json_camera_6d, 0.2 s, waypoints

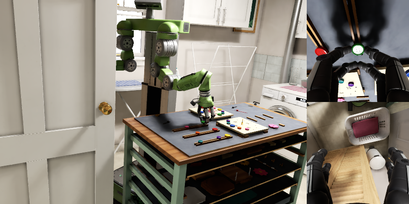R -599 -111 1786, -6 96 27, 34 28 -90, 126, tips 18 -74 147, 18 74 147, -18 74 147, -18 -74 147. L 299 104 1454, 12 94 33, -34 -28 90, 22, tips 19 19 146, 18 -19 146, -18 -6 142, -18 6 142. Base. Camera 522, 6 -96 -27
{"right": {"position": [-0.599, -0.111, 1.786], "rotation": [0.939, -0.035, 0.341, 0.337, 0.277, -0.900], "gripper": 0.126, "thumb": [0.018, -0.074, 0.147], "index": [0.018, 0.074, 0.147], "middle": [-0.018, 0.074, 0.147], "ring": [-0.018, -0.074, 0.147]}, "left": {"position": [0.299, 0.104, 1.454], "rotation": [-0.934, 0.220, -0.282, -0.337, -0.277, 0.900], "gripper": 0.022, "thumb": [0.019, 0.019, 0.146], "index": [0.018, -0.019, 0.146], "middle": [-0.018, -0.006, 0.142], "ring": [-0.018, 0.006, 0.142]}, "base": [0.000, 0.000, 0.000]}

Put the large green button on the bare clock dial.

{"right": {"position": [-0.599, -0.111, 1.786], "rotation": [0.939, -0.035, 0.341, 0.337, 0.277, -0.900], "gripper": 0.126, "thumb": [0.018, -0.074, 0.147], "index": [0.018, 0.074, 0.147], "middle": [-0.018, 0.074, 0.147], "ring": [-0.018, -0.074, 0.147]}, "left": {"position": [0.300, 0.089, 1.448], "rotation": [-0.934, 0.219, -0.282, -0.337, -0.277, 0.900], "gripper": 0.007, "thumb": [0.019, 0.007, 0.142], "index": [0.018, -0.001, 0.140], "middle": [-0.018, -0.003, 0.140], "ring": [-0.018, 0.003, 0.140]}, "base": [0.000, 0.000, 0.000]}
